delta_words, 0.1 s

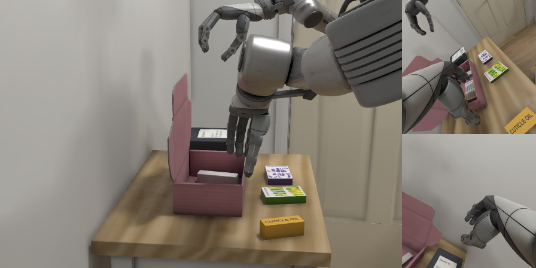R 35 167 1321, -42 88 -21, -91 -41 7, 33, tips 15 26 134, 25 75 135, 7 75 135, -11 76 131. L 87 332 993, -11 99 1, 6 2 -100, 92, tips 10 3 134, 24 -105 135, 7 -105 135, -11 -105 131. Camera 449, 0 27 96, 100 0 0

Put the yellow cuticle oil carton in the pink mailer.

R right 0 tipaway 0 open 1t499500500m500500500 L right 29 down 19 near 37 ccw 5 tipright 3 open 1t500500500i500499500m500500500r500500500
